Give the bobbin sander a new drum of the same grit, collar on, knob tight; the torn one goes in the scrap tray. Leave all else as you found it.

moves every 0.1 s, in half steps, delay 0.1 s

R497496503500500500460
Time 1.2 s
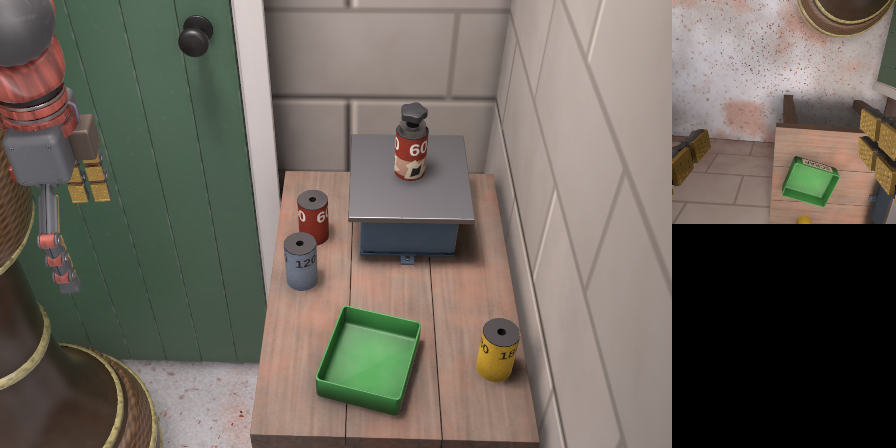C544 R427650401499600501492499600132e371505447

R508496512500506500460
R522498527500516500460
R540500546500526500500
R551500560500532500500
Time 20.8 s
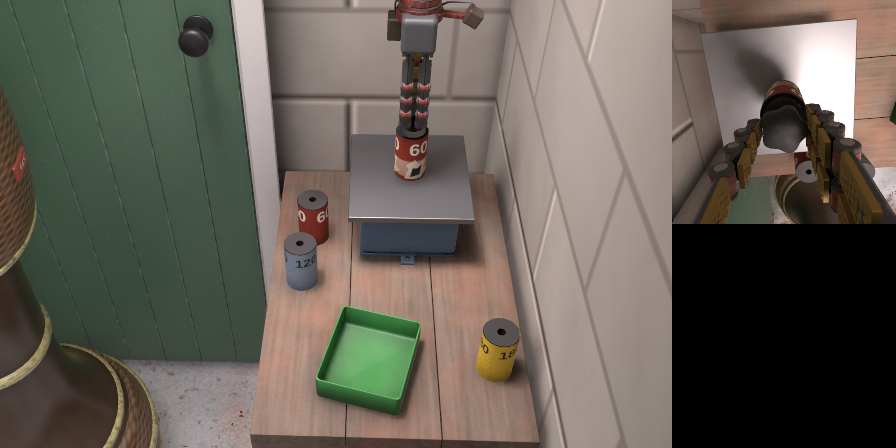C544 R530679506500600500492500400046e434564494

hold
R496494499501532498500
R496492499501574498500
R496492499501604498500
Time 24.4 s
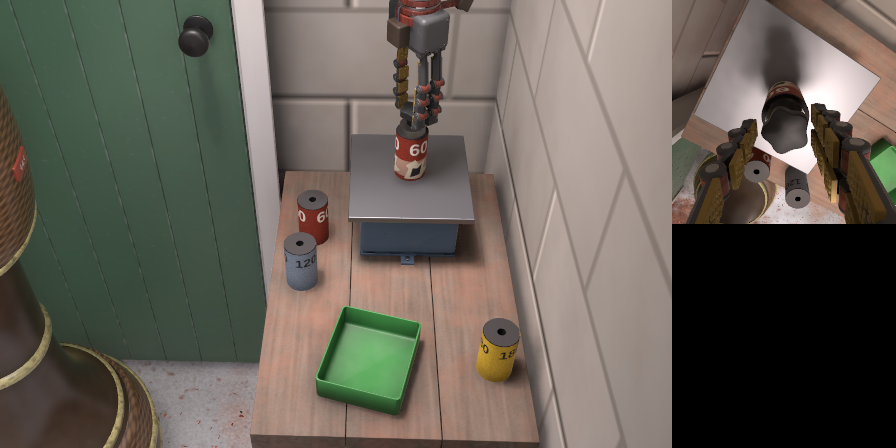C544 R529679506500600500552500415053e434564494

hold
hold
hold
hold
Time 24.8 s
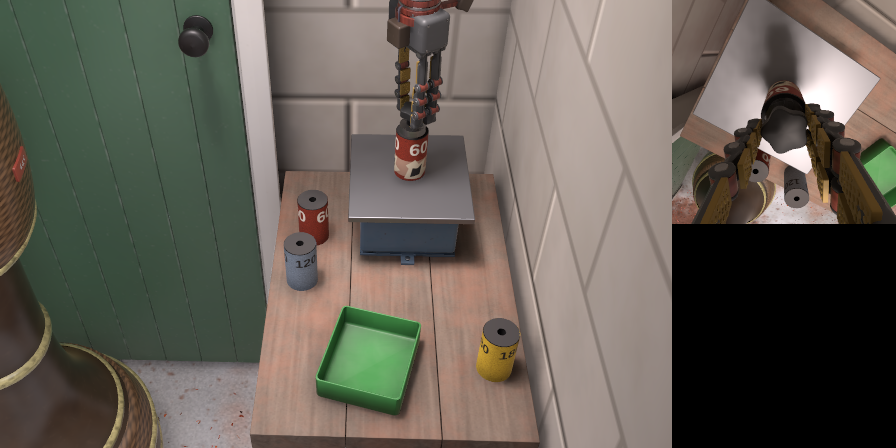C544 R530679506500600500553500415040e434564494

hold
hold
hold
R496496499500468500500
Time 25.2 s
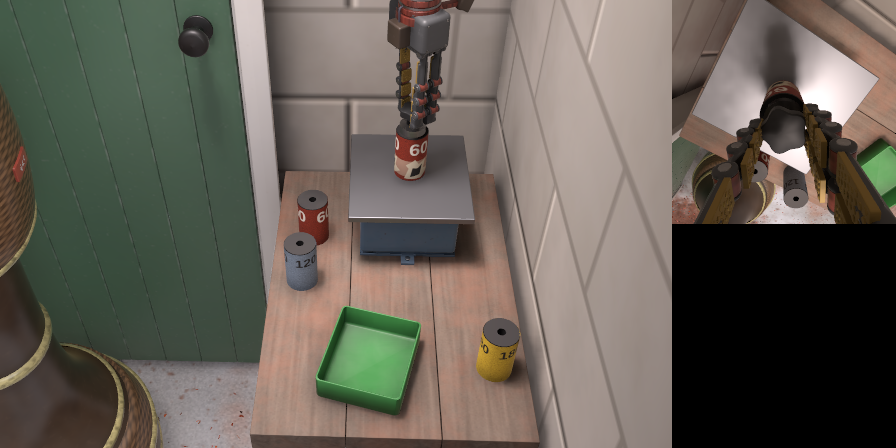C544 R530679506500600500553500415038e434564494

R496496499500424500500
R496494499500394500500
R494494500500386500500
R494494500500384500500
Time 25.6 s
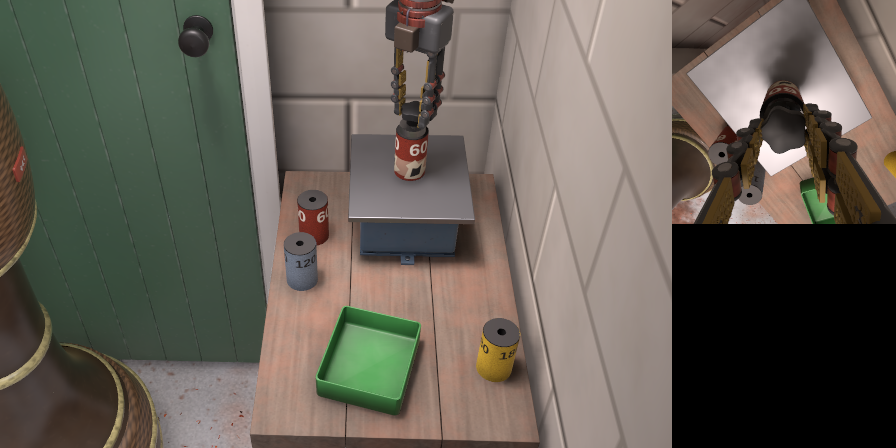C544 R530679506500600500588500453038e434564494

R494494500500384500500
R494494500498384499500
R494494500498384499500
R494494500497384500500
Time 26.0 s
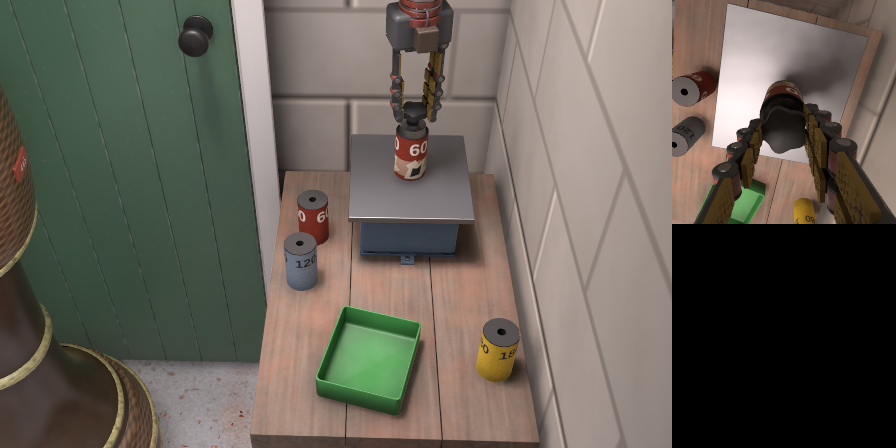C544 R530679506500600500595500531038e434564494

R494494500497384500500
R493494499498384499500
R493492499499384502500
R493492499497384500500
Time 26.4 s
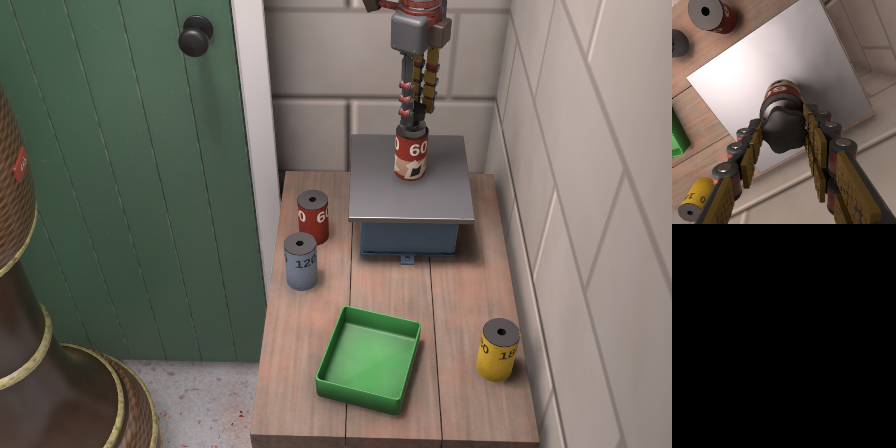C544 R530679506501600501543499590038e433563494

R493492499497384500500
R493492499497384500500
R493492499497384500500
R493492499497382500500
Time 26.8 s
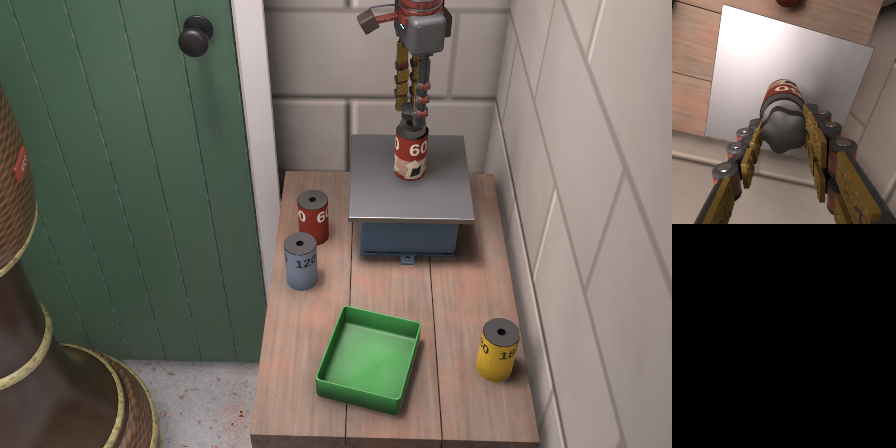C544 R530679506500600501465499594038e433563493

R493492499496382499500
R493492499496384499500
R494492498497384497500
R494492498497384497500
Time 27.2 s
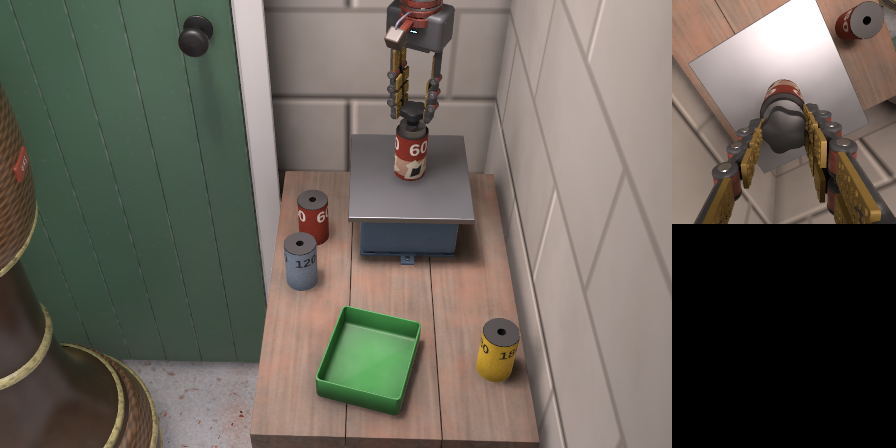C544 R530679506499600501408499539038e434564494

R494492498497384497500
R494490498497384497500
R494490498500384497500
R494490498500384497500
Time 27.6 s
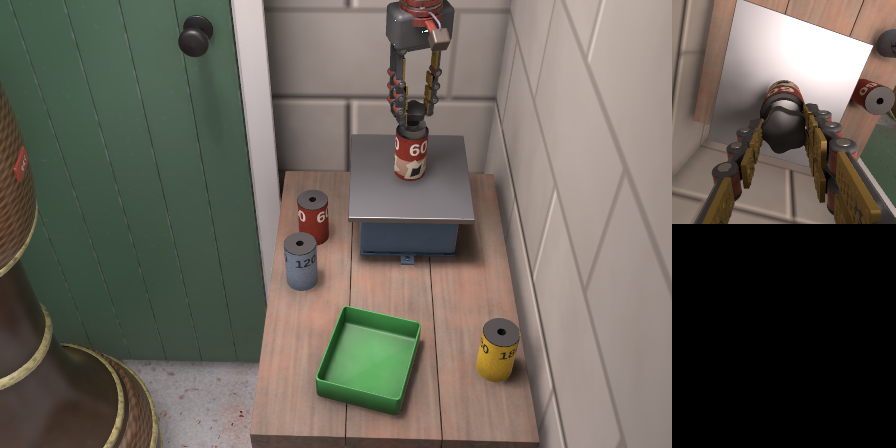C544 R530679506499600500408499460038e434564494

R494490498498384499500
R496490499498384499500
R496490499500384500500
R496490499500416500500
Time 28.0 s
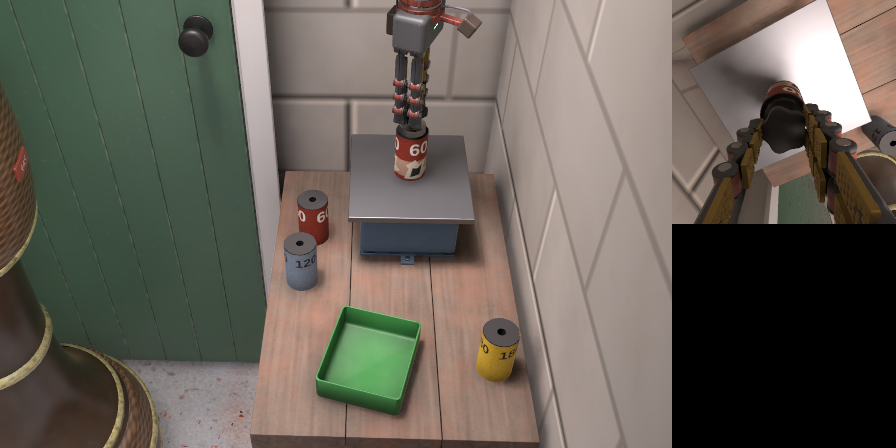C544 R530678506500600500465500406038e433563494

R496490499500460500500
hold
hold
R496496499
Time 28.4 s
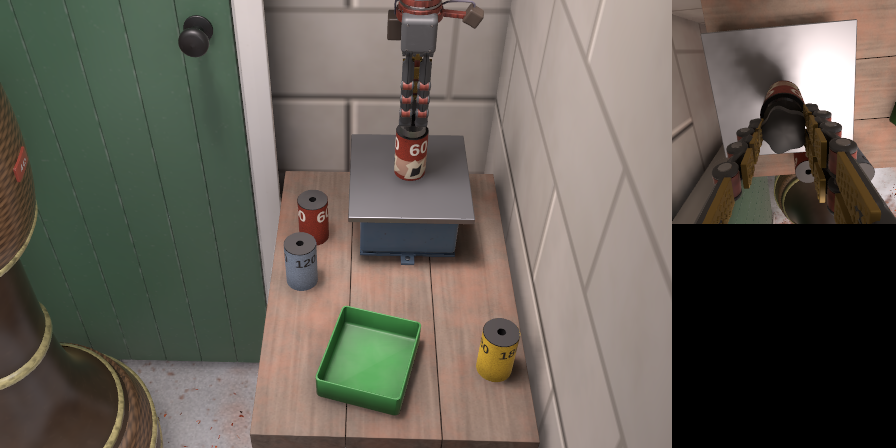C544 R530678506500600500492500400038e434563494

hold
hold
hold
hold
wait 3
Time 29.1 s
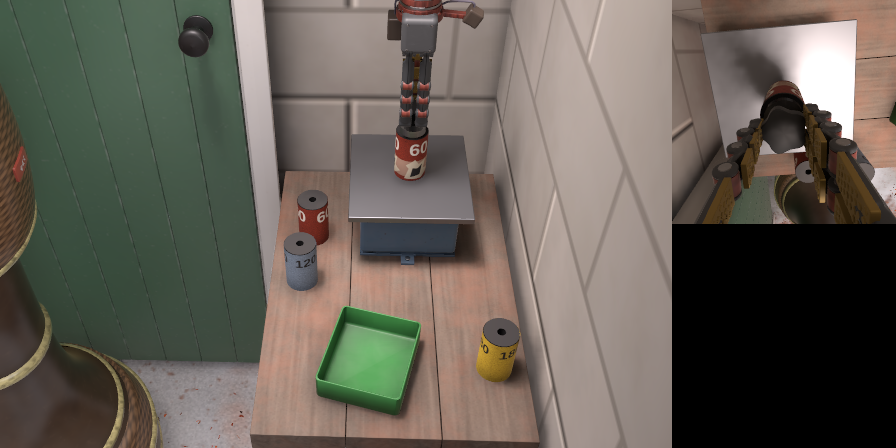C544 R530678506500600500492500400038e434564494

hold
R497496497500500500514
hold
hold
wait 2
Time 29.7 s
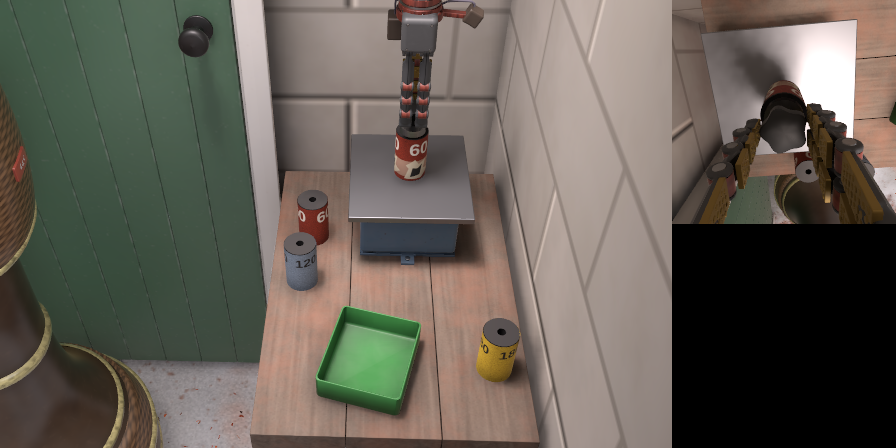C544 R530678506500600500492500400049e434564494

hold
R496496499501516498500
R496492499501558498500
R496490499500598500500
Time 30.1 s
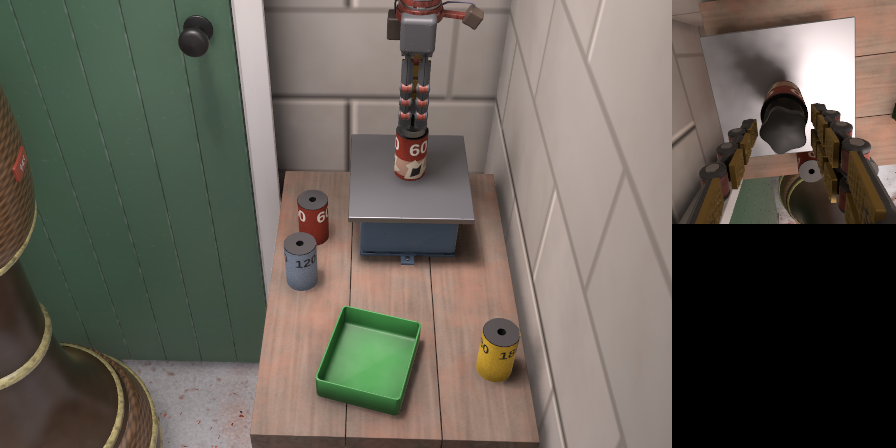C544 R530679506500600500484500401053e434564494

R497492497500616500500
R497496497501618498500
R497498497501618498500
R497496497503620500500
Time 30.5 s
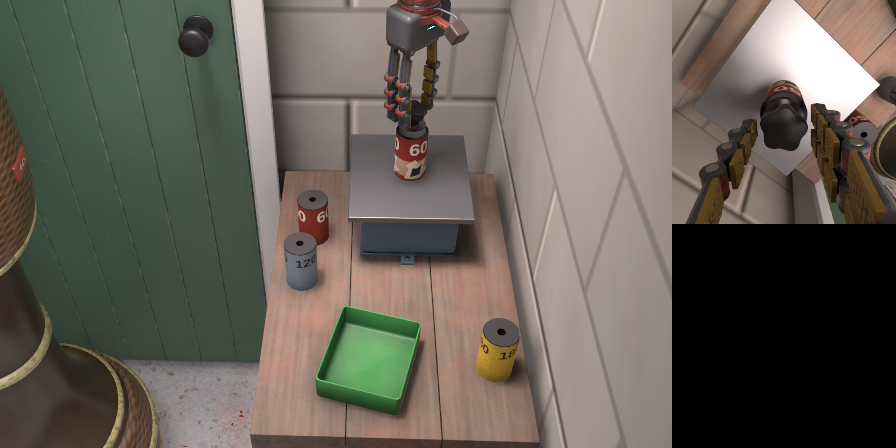C544 R529678506500600500418500443052e434563494

R497496497502620501500
R497496497502618501500
R496496499500618500500
R496496499501618498500
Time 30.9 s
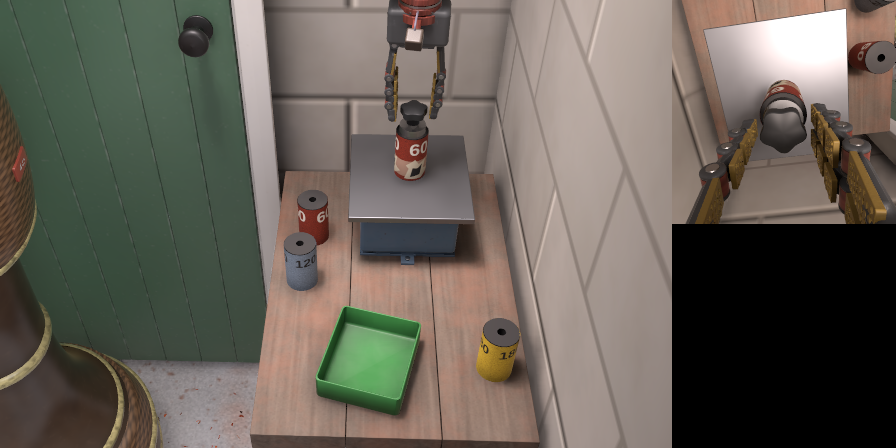C544 R530678506500600500403500523052e434564494

R497496497501618498500
R497496497503618500500
R497496497502620501500
R497496497502620501500
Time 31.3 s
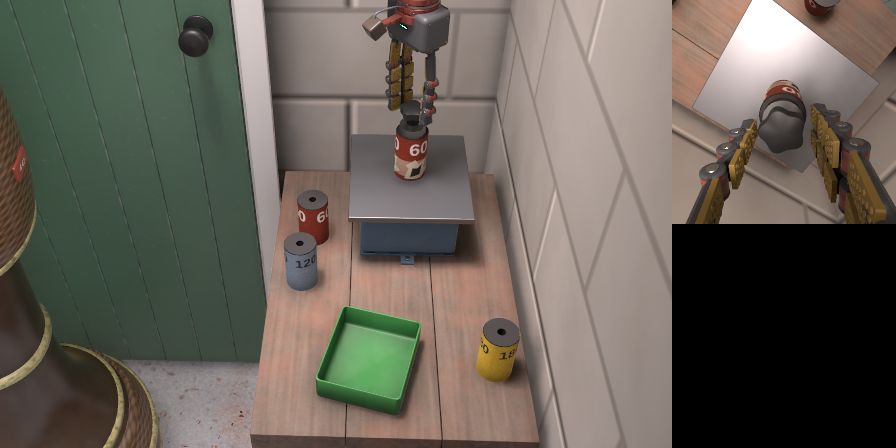C544 R529678506500600500452500588052e433563494

R497496497500618500500
R497496497501618498500
R497496497501618498500
R497496497503618500500
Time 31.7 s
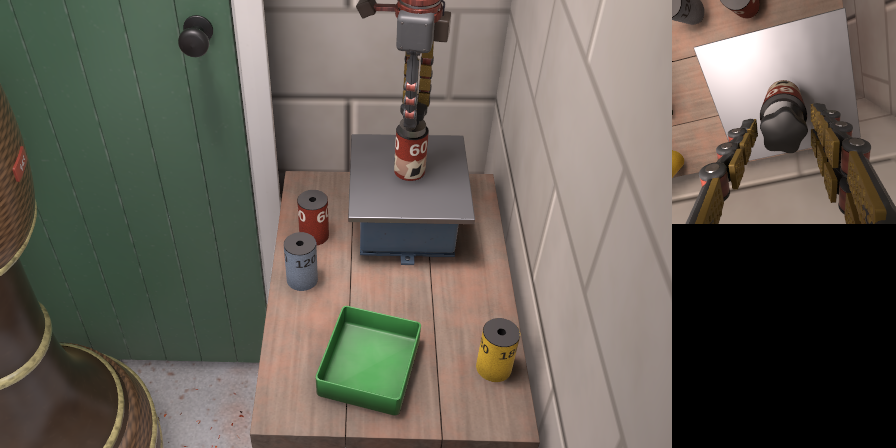C544 R530678506500600500533500594052e433563494

R497498497502618501500
R497498497502618501500
R496496499501620498500
R496496499501620498500
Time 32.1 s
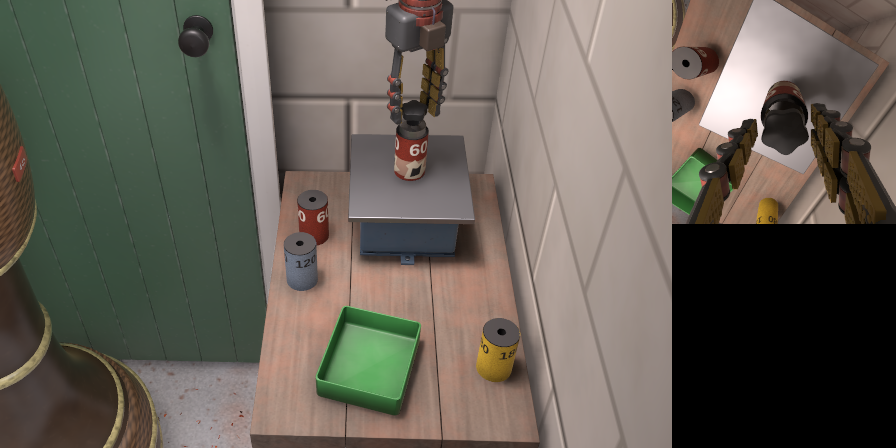C544 R530678506500600500592500539052e434564494

R496496499501618498500
R497496497502600501500
R497496497500558500500
R497496497500520500500
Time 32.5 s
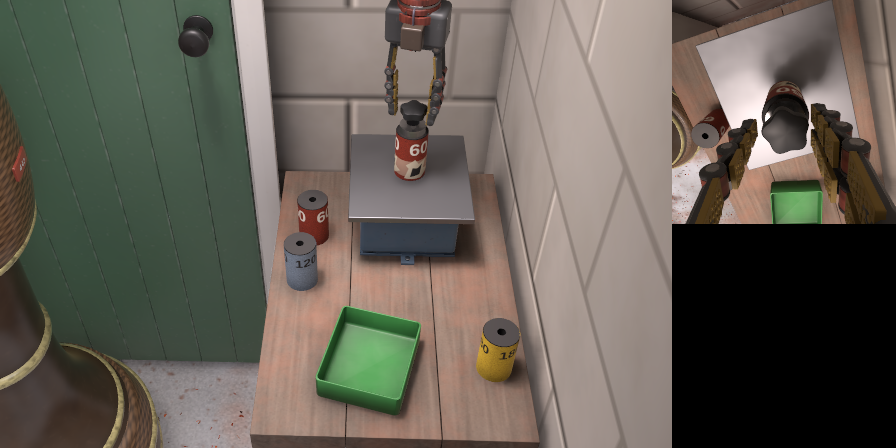C544 R529678506500600500594500465052e434564494

hold
R497496497
R497496497501500498476
hold
R497496497500500500500
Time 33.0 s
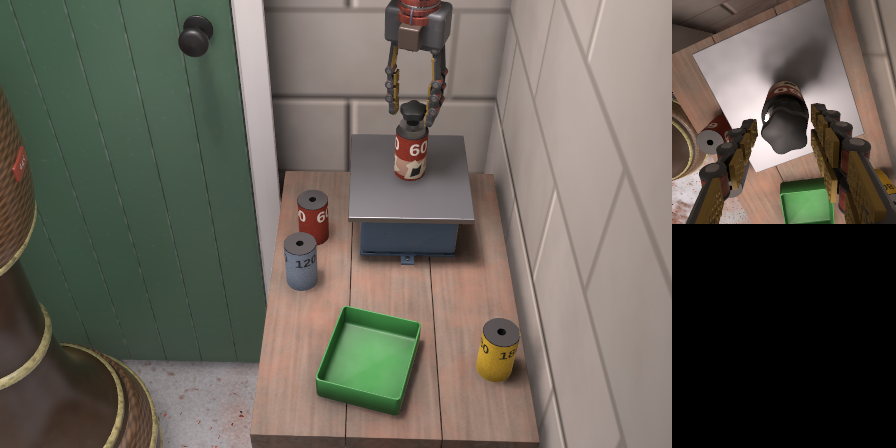C544 R529678506500600500593500462053e434564494

hold
hold
hold
hold
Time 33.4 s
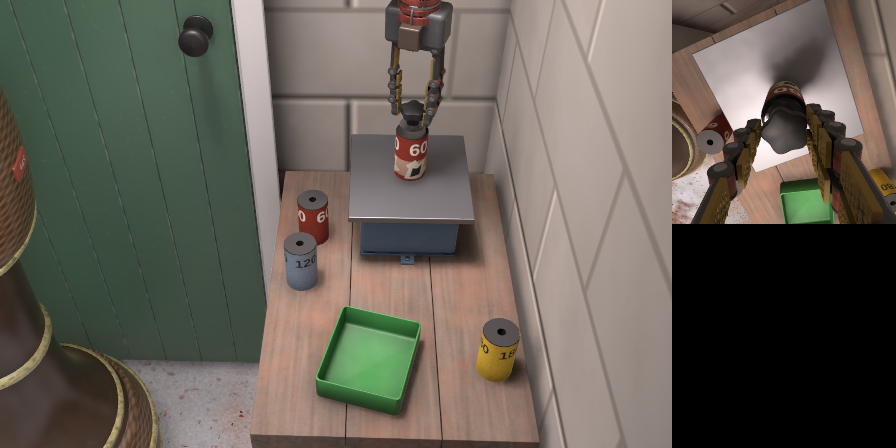C544 R530678506500600500593500462041e434564494

hold
hold
hold
R494496498500482500500
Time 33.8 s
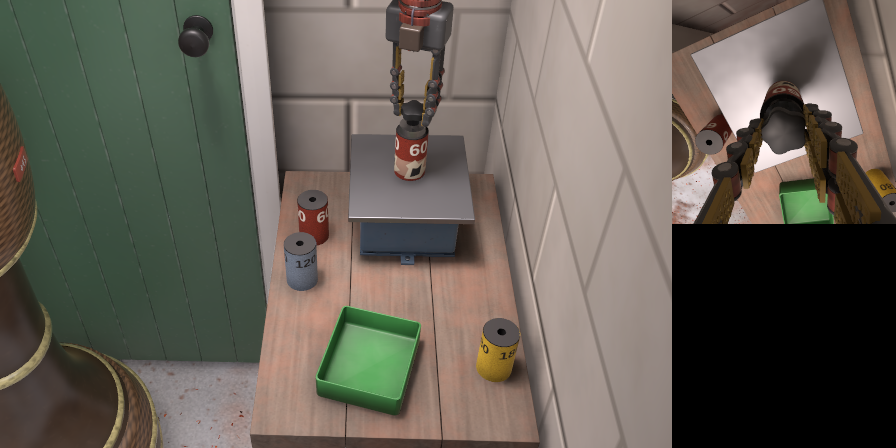C544 R530678506500600500593500462038e434564494

R494496498500440500500
R494494498500402500500
R494494498500384500500
R494494498500380500500
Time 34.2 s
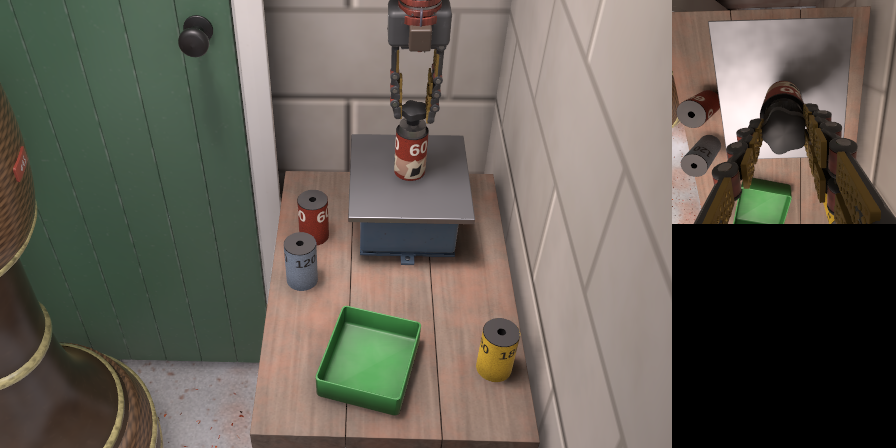C544 R530678506500600500600500508038e434563494

R494494498498380499500
R494494498497380500500
R494494498497380500500
R494494498497378500500
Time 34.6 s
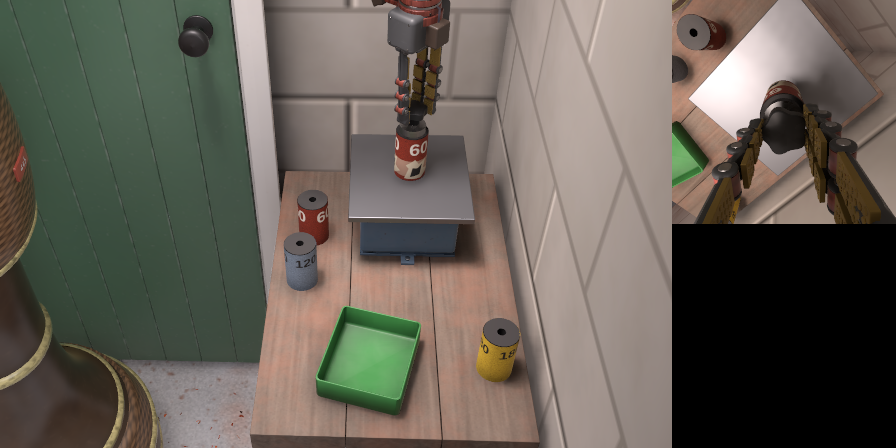C544 R530678506500600501561499579038e433563494

R496494499497378500500
R496494499497380500500
R496492499497380500500
R496492499498380499500
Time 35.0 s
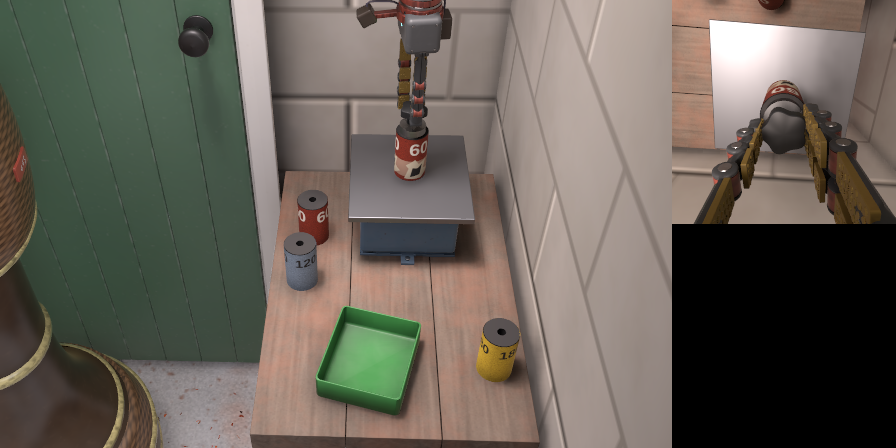C544 R530678506500600501482499598038e434563494

R496492499497380497500
R496492499497380497500
R496492499497380497500
R494492500497380497500
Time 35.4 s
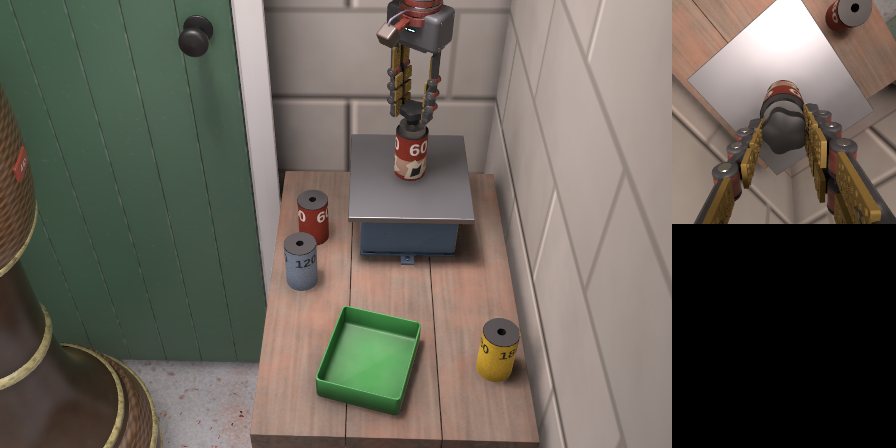C544 R530678506499600501415499553038e434564493

R494492500498378496500
R494492500498378496500
R494492500500380497500
R494492500500380497500
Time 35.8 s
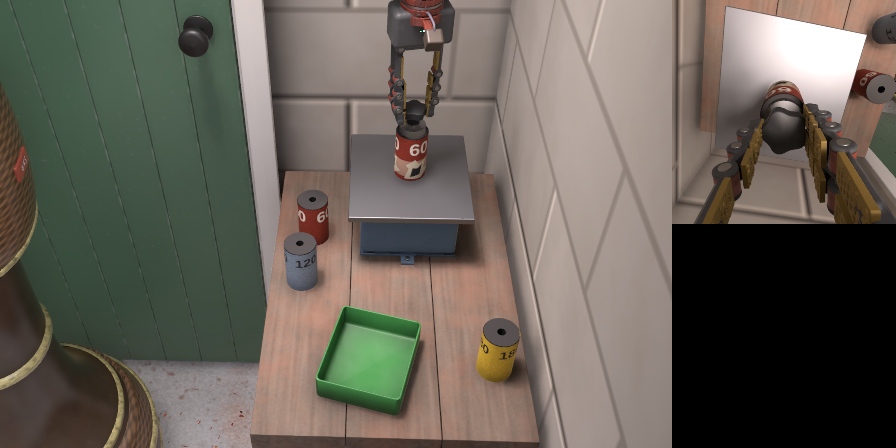C544 R530678506499600500404499472038e434564494

R494492500500380497500
R494490500500380497500
R493490499500380500500
R493490499500396500500
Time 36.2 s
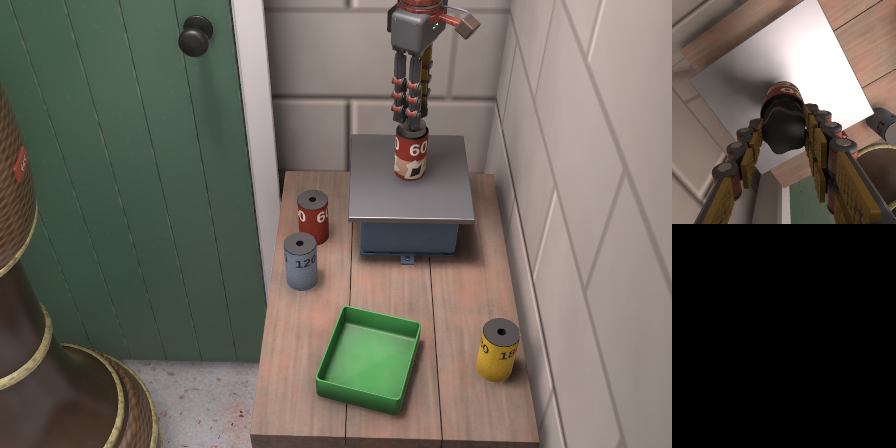C544 R530678506500600500457500410038e433563494

R493490499500440500500
R493490499500478500500
hold
hold
